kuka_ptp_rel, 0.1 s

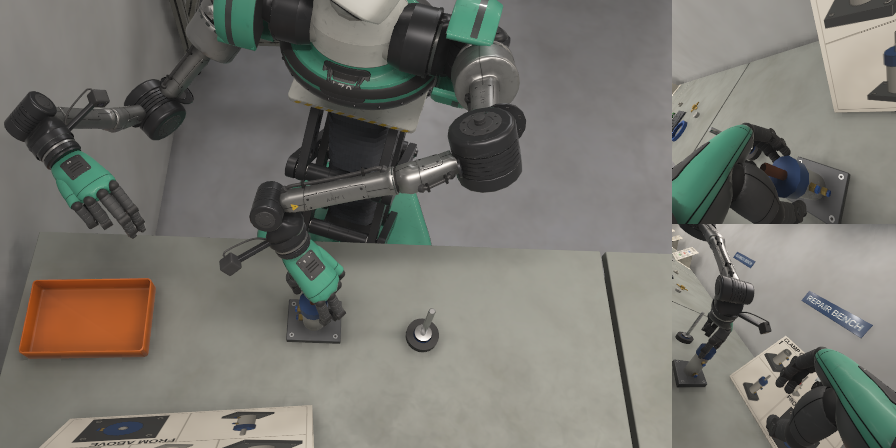R joints 44 29 12 101 87 -92 -36, 528 -231 242, 28 50 -82, 39 72 58, 34, tips 15 23 124, 23 71 125, 7 72 125, -10 40 66, -22 39 60. L joints 122 15 -115 93 88 -97 136, 515 70 105, -1 -2 -100, -43 -90 2, 56, tips 16 -12 125, 25 -83 125, 5 -82 126, -10 -42 58, -22 -40 53. Torso joints 231. Base. Camera 881 222 1163, -44 -13 -89, -31 95 1

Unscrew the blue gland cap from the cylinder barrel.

R: PTP_REL {A1 -0.05, A2 -0.01, A3 0.01, A4 0.01, A5 0.00, A6 0.01, A7 -0.03}
R: GRIP(33.7)
L: PTP_REL {A1 0.89, A2 3.89, A3 -0.35, A4 4.83, A5 -4.57, A6 5.63, A7 -8.33}
L: GRIP(58.6)
L: SET_thumb({thumb_x -0.3, thumb_y -0.9, thumb_z 0.2})
L: SET_index({index_x -0.5, index_y 1.6, index_z 0.0})
L: SET_middle({middle_x 0.1, middle_y 1.9, middle_z 0.1})
L: SET_ring({ring_x 0.0, ring_y 0.8, ring_z 1.9})
L: SET_little({little_x 0.5, little_y 0.8, little_z 1.9})
